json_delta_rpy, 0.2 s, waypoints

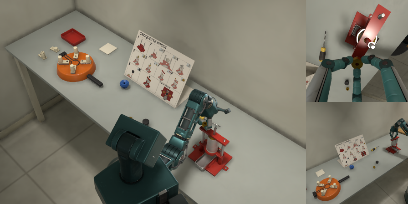R 350 -526 225, 1 -2 -100, -23 97 -2, 23, tips 0 -19 152, 18 10 152, -17 10 152. Base. Camera -475 205 1537, 60 -33 -73, -49 -87 -1

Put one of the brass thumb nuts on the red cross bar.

{"arm": {"position": {"x": 0.2, "y": -0.5, "z": -5.1}, "grip": 0.05, "thumb": {"thumb_x": 0.0, "thumb_y": 9.1, "thumb_z": -3.7}, "index": {"index_x": -10.2, "index_y": -8.1, "index_z": -5.6}, "middle": {"middle_x": 10.2, "middle_y": -6.1, "middle_z": -4.8}}}
